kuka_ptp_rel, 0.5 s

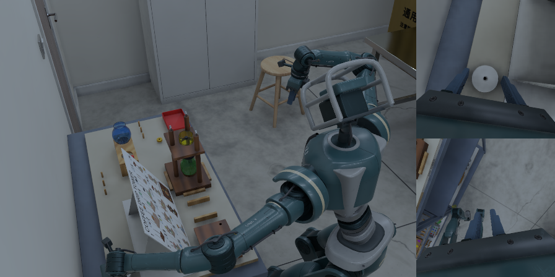R joints 125 56 -88 116 -66 102 48, 372 -219 287, 17 4 -98, 26 -97 1, 21. L joints 87 86 -100 51 -53 68 -73, 409 677 42, 44 -24 -87, -48 -88 0, 72. Torso joints 306. Base. Camera -426 1062 1252, 56 -56 -61, -73 -68 -5

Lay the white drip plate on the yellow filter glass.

L: PTP_REL {A1 -0.17, A2 -0.22, A3 0.00, A4 -0.52, A5 0.48, A6 0.26, A7 -0.26}
L: GRIP(53.6)
